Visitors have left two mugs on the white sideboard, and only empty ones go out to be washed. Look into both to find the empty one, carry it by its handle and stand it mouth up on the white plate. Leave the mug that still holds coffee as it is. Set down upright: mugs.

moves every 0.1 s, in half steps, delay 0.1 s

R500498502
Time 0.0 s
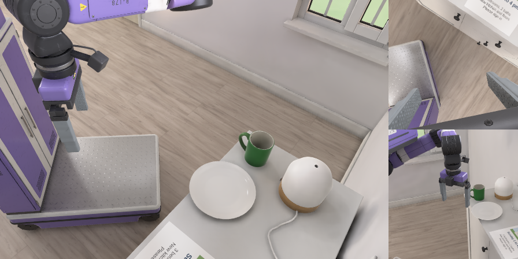C547 R444626358500600500511500401110e500571420

R506492499497498504500
R517482495495498507500
R537466488489494514500
R556450479482490523500
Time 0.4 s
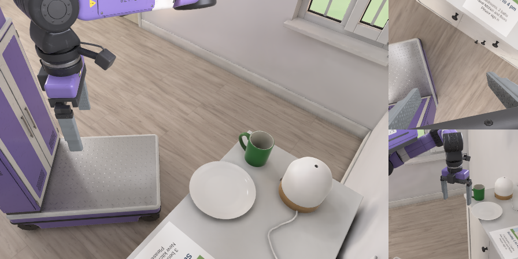C547 R448622356494600496514497401110e505571423

R570438474477488528500
R576434471476486530500
R578432469476486532500
R578430469474486532500
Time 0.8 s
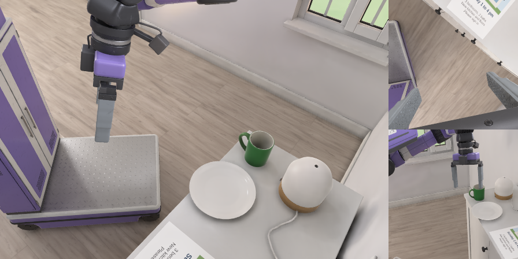C547 R465608349473594477526484405110e520574436

R576430471474488530500
R574434472477488528500
R561446478482490523500
R541462485487492516500
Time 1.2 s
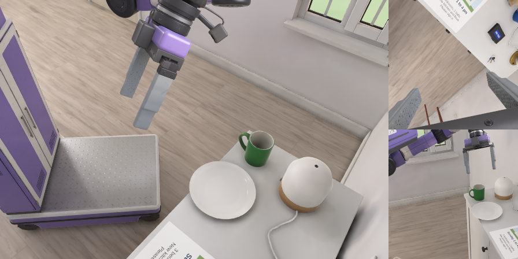C547 R481595343457581459538475411110e529579444

R520478491492496509500
hold
R500496502
hold
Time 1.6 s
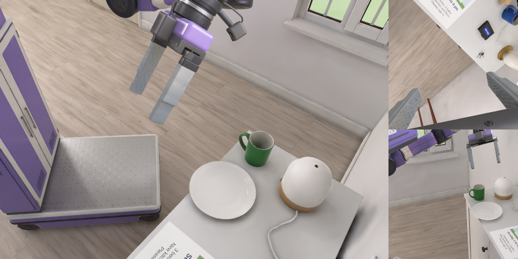C547 R484592342455578456541474413110e530581445

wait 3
R496496501
hold
hold
R499498504
R508506512500502498500
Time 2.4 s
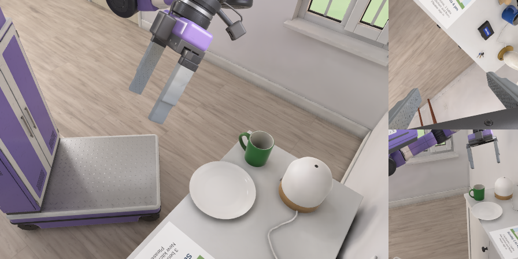C547 R483592342455578456541474412110e530580445

R519520520501508496500
R537538533504516490500
R549554545504522487500
R557564555505524483500
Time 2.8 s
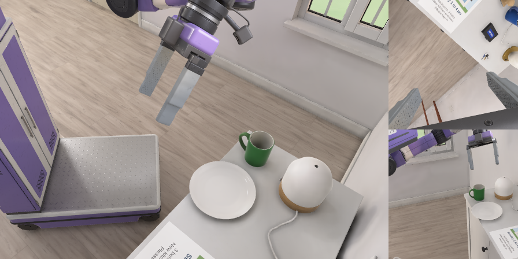C547 R490599347456581461532473409110e533585449

R563566558507526483500
R563566558507526483500
R565568556507526481500
R565566556507526481500
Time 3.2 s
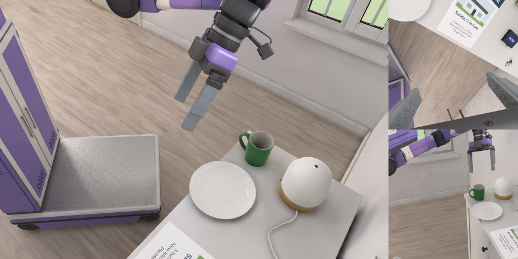C547 R504614360460587473510474404110e538591456

R563566558507528481500
R563566558505528481500
R563566556505526481500
R565566556507526481500
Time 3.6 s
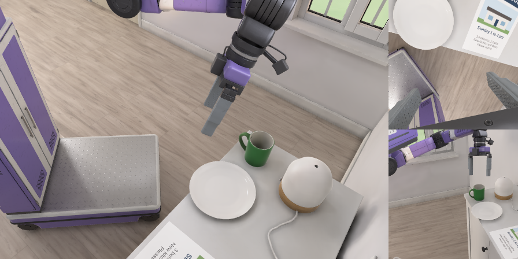C547 R518629372468593484486479403110e542597464

R566566554507528481500e512512537
R566566554507526481500e511498542
R565564556507526481500e510502538
R567564556507526483500
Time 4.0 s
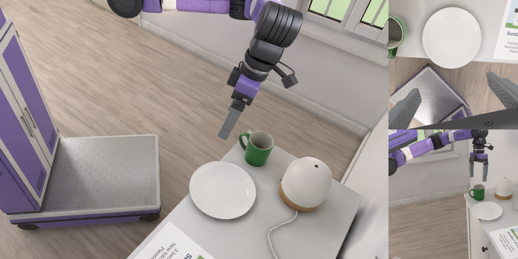C547 R533645384479598494464487408110e545599472

R566564554505526483500
R564562552505524483500
R559556549505522483500
R542542536504518487500
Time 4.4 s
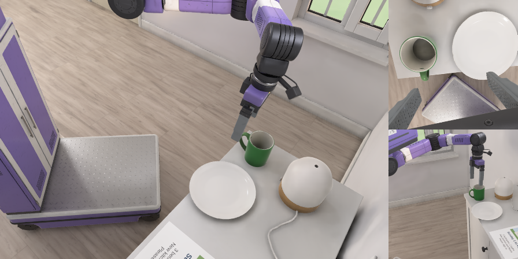C547 R548659396491600501446496416110e547604480

R526524523503510492500
R512510510501504496500
hold
hold
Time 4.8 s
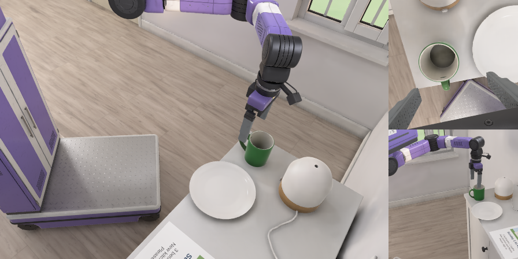C547 R553665400496600503440500420110e547605482

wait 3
R500496500
hold
hold
R498498500
hold
R498498502500500500460
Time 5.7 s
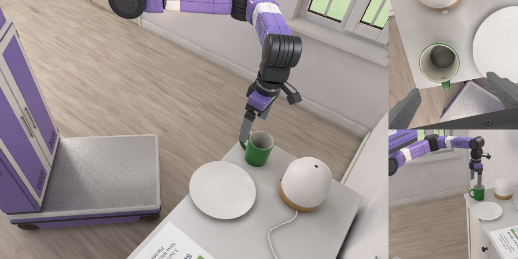C547 R553664400496600503440500420110e547605482

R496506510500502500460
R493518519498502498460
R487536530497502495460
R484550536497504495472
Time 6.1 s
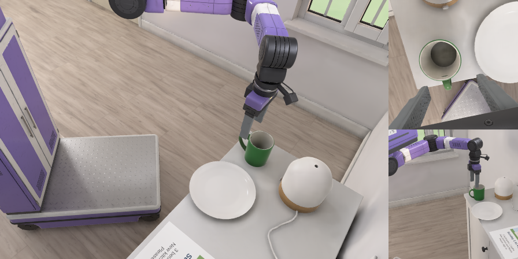C547 R552669404498600502439501421059e548607487

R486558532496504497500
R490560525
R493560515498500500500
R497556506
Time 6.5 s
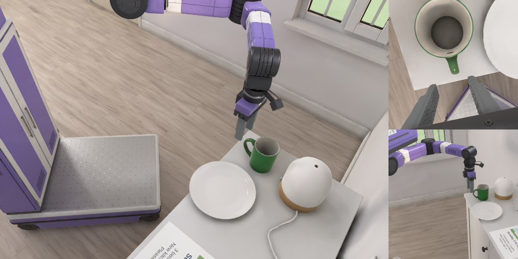C547 R549683409500600500438500422050e548615494

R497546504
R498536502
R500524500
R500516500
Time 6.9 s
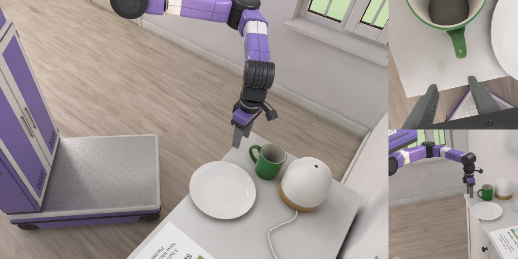C547 R549692409500600500438500422050e547620495

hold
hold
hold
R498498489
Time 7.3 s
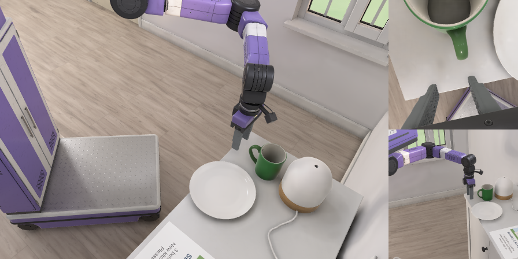C547 R549693409500600500438500422050e547620495

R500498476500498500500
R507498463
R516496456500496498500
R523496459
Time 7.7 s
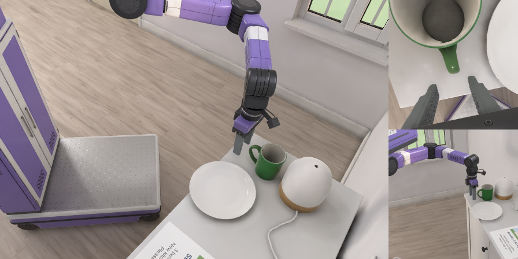C547 R551693402500600500439500421050e547620487

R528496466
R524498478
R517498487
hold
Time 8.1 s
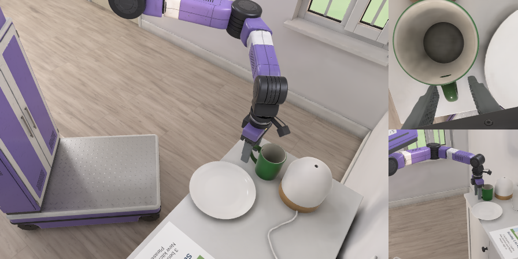C547 R556693397500600500440500420050e547619481

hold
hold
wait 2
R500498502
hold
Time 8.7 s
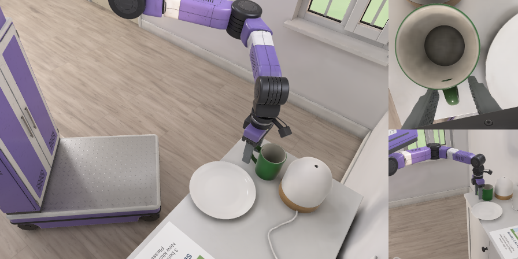C547 R557693397500600500440500420050e547619481

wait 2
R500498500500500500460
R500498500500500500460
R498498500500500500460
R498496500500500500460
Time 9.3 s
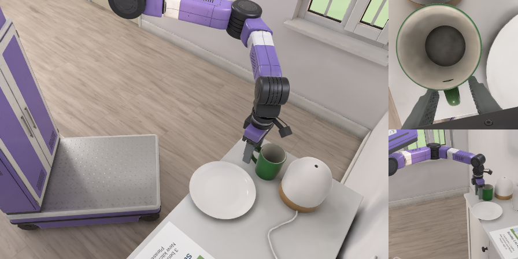C547 R557693397500600500440500420031e547619481

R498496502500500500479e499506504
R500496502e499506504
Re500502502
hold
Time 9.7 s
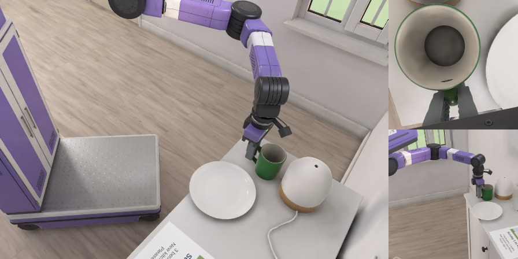C547 R557693397500600500439500420014e547620481

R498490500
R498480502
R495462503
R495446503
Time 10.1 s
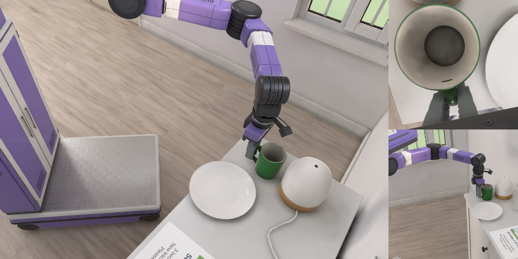C547 R556691397500600501440500420014e547618481

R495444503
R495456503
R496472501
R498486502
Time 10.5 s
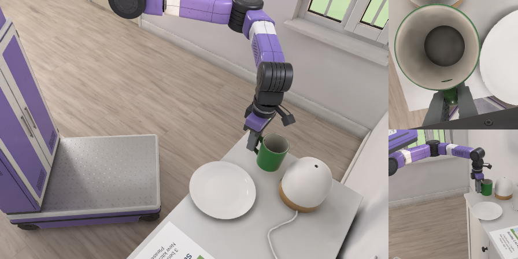C547 R556681397500600500439500420014e547613482

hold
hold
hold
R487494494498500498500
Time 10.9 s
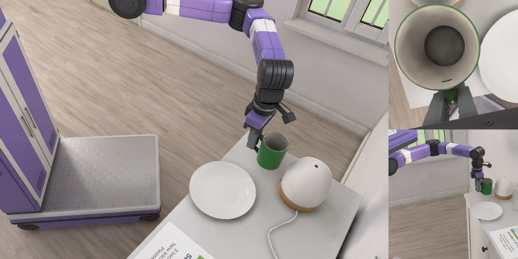C547 R555680398500600501440500420014e547613482

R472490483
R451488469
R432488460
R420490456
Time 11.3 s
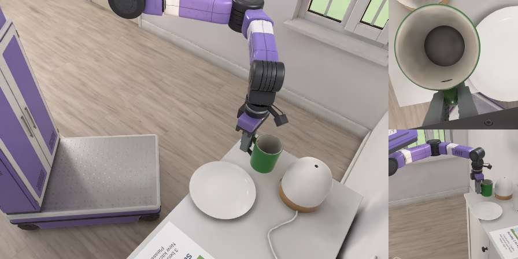C547 R546679391500600500440500420014e546612476

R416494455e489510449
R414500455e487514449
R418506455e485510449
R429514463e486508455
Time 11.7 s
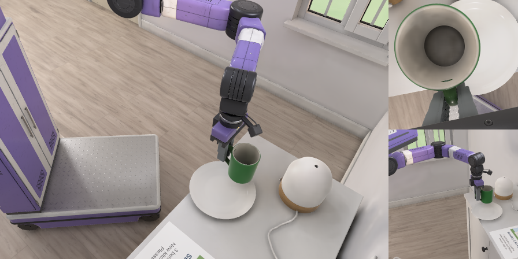C547 R528680381501600501440501420014e543614465

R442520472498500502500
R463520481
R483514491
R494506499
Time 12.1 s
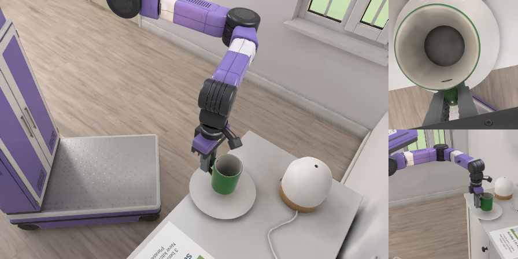C547 R519685377499600500440500420014e541617459

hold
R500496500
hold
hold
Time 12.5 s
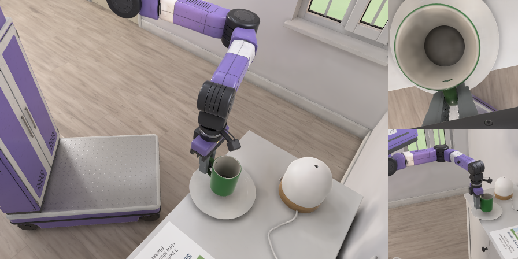C547 R519686377499600500440500420014e541617459

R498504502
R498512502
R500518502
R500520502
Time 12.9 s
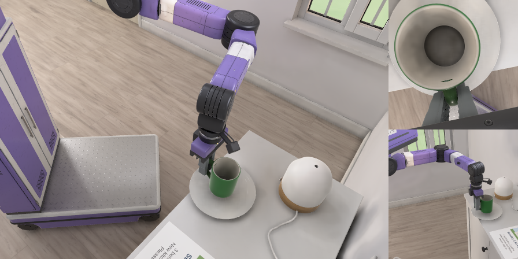C547 R519689377499600500440500420014e541619459

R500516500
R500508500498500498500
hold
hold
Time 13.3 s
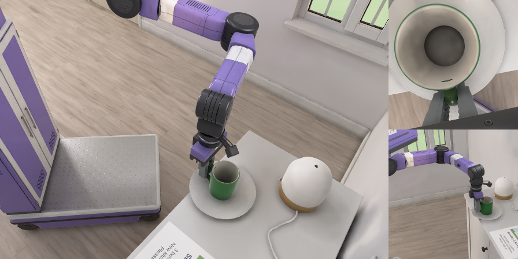C547 R519692377500600499439500420014e541620459

hold
R500498500502500500531
hold
hold
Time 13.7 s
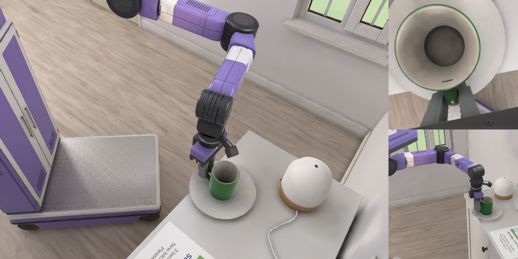C547 R519692377500600501439500420039e541620459

R498498502
R498492502
R498480502
R498462502
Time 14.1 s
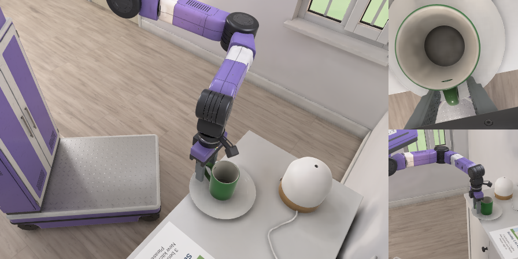C547 R519690377500600500439500420045e541619459

R500444502
R500430502
R497424504
R492422511
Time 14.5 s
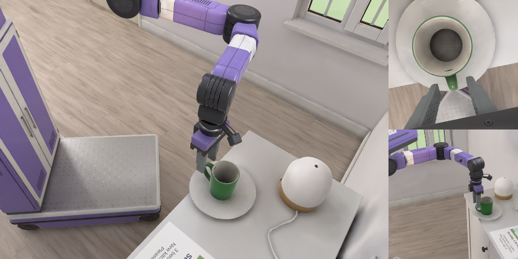C547 R519676377500600500439500420045e542611459

R488422522
R482424533
R477428541
R477440541e506476523
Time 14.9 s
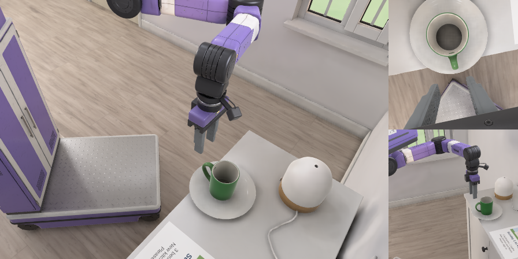C547 R515660383500600500439500420045e543602463

R481460529
R489478516
hold
R500496502
